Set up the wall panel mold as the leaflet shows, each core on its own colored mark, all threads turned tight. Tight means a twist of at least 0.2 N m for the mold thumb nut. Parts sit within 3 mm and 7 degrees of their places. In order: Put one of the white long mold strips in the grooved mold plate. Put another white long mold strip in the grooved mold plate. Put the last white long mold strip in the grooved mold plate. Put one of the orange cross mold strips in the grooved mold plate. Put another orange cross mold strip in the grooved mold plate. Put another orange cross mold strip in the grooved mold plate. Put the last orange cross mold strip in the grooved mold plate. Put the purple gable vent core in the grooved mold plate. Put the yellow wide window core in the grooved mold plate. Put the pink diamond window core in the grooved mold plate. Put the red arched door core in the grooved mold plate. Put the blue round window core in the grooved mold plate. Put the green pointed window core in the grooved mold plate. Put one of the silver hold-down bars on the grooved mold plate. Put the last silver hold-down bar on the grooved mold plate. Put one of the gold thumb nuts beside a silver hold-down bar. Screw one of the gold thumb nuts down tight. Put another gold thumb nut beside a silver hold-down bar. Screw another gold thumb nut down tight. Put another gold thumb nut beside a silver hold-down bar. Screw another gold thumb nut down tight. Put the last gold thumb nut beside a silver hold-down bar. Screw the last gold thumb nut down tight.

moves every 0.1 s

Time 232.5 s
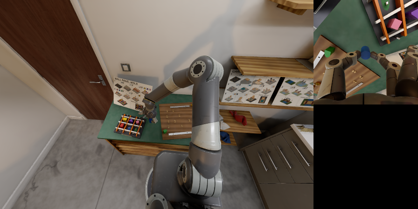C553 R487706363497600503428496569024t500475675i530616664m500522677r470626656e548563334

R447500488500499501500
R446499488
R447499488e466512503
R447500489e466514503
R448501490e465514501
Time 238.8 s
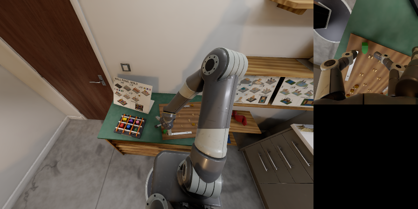C553 R522710343497600505460494591048t500463676i530624657m500534678r470625657e555549322

hold
R500510500500501499500t500508500m500492500
R501518500499502499500t500512500m500488500
R500520500t500512500m500489500
R500517500t500512500m500488500
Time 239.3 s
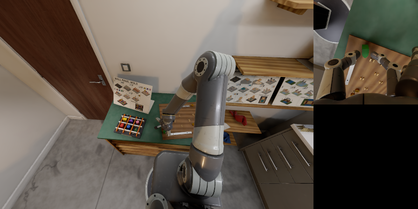C553 R522718343498600504462496592027t500473676i530624657m500523678r470625657e552554327

R500513499t500502499m500497499
R500508500t500506498i500498503m500490497r500496504
R501504501t500502499i500500501m500497499r500499500
R500501500500501500500t500508498i500496504m500489497r500496503
R500500500500500500500t500513496i500493506m500482493r500494505
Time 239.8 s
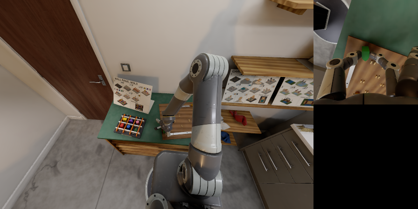C553 R522721343499600504462496592017t500478675i530622660m500518677r470621659e549557330

Rt500515495i500490508m500478491r500492506
Ri500492506r500492506
R500500500500501500500i500494504r500492506
Rr500492505
Ri500500499r500492505
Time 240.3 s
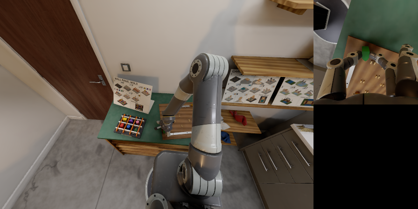C553 R522721343499600504462496593016t500479675i530605672m500518677r470609669e549557330

Ri500502498r500492505
Rr500492505
Ri500504498r500507495
Ri500504498r500509494
hold
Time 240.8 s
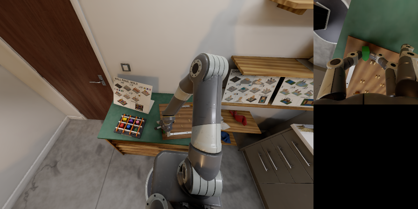C553 R522721343499600504462496593016t500479675i530606672m500518677r470610668e549557330

Ri500504498r500509494
Rr500509494
Rr500509493
Ri500506496r500508493
Ri500508494r500507494
